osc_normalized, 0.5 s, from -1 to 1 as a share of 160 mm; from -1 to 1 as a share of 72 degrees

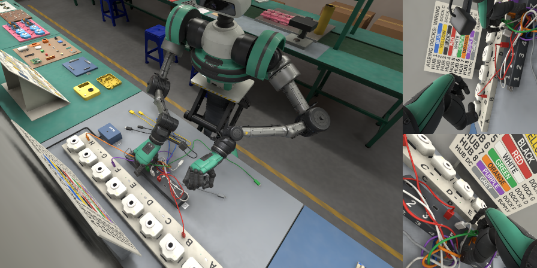R 563 3 43, 6 -16 -99, 99 -8 7, 32, tips 16 16 114, 15 82 115, 6 43 70, -10 41 64, -21 39 58. L 561 252 136, 54 36 -76, -75 62 -24, 11, tips 18 -28 107, 18 -66 108, 7 -44 74, -10 -40 66, -21 -39 59. Base. Camera 860 415 796, -58 -34 -74, -56 83 6

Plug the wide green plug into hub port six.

[0.001, -0.001, 0.012, 0.000, 0.000, 0.000, -0.01, -0.004, -0.044, -0.004, 0.001, -0.013, 0.000, -0.003, 0.002, 0.028, -0.004, -0.002, 0.007, 0.000, 0.000, 0.000, 0.000, 0.000, 0.000, 0.000, 0.000, 0.000, 0.76, 0.000, 0.000, 0.000, 0.000, 0.000, 0.000, 0.000, 0.000, 0.000, 0.000, 0.000, 0.000, 0.000, 0.000, 0.000, 0.000, 0.000, 0.000]
